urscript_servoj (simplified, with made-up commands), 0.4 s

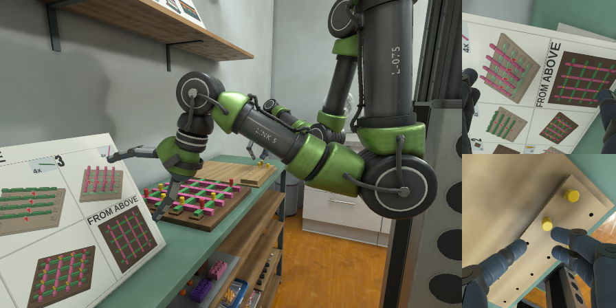R joints 40 6 105 41 -103 109, 446 -439 83, 0 0 -100, -73 -69 0, 26, tips 0 -22 146, 12 21 147, -12 21 146. L joints 12 -15 135 0 -104 0, 471 301 167, 81 17 -56, -55 -12 -83, 126, tips 0 75 145, 12 -74 147, -12 -74 147. Torso joints 663. Base. Camera 101 659 336, 40 -89 -21, -91 -41 0
right: servoj([0.7056, 0.1098, 1.8395, 0.7155, -1.7911, 1.8967])
right: rq_move(202)
right: set_thumb([0.000, -0.022, 0.146])
right: set_index([0.012, 0.021, 0.147])
right: set_middle([-0.012, 0.021, 0.146])
left: servoj([0.2048, -0.2663, 2.3609, 0.0012, -1.8193, 0.0022])
left: rq_move(0)
left: set_thumb([0.000, 0.075, 0.145])
left: set_index([0.012, -0.074, 0.147])
left: set_middle([-0.012, -0.074, 0.147])
set_torso([0.663])
set_base([0.000, 0.000, 0.0000])

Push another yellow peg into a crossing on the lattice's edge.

right: servoj([0.7334, 0.1269, 1.7828, 0.7138, -1.7740, 1.8573])
right: rq_move(201)
right: set_index([0.012, 0.021, 0.146])
left: servoj([0.2041, -0.2664, 2.3610, 0.0004, -1.8193, 0.0031])
set_base([0.000, 0.000, -0.0003])
